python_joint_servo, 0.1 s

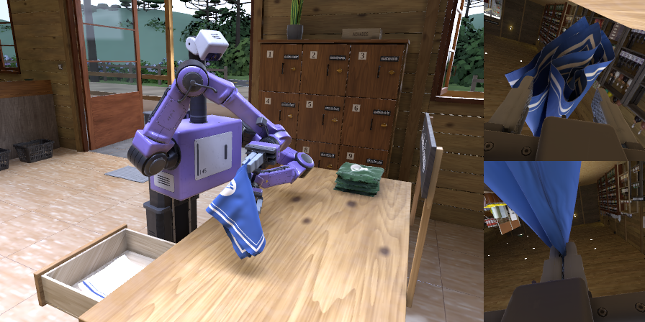R joints 156 -10 47 107 3 -154 30, 395 -150 1124, 16 -97 -19, 99 17 0, 6. L joints 56 39 88 138 -35 47 73, 354 -108 962, 52 -85 -8, 84 52 -12, 74. Torso joints 694. Base. Camera 935 -878 1414, -58 76 -29, 79 62 2
right.servo_j([2.721, -0.177, 0.825, 1.872, 0.054, -2.690, 0.522])
right.gripper.move(0.006)
left.servo_j([0.981, 0.675, 1.536, 2.411, -0.608, 0.828, 1.267])
left.gripper.move(0.074)
torso.move(0.694)
base.move(0.000, 0.000, 0.000)

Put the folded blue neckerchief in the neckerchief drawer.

right.servo_j([2.722, -0.178, 0.825, 1.872, 0.054, -2.690, 0.523])
left.servo_j([0.985, 0.654, 1.539, 2.389, -0.602, 0.825, 1.269])
left.gripper.move(0.071)
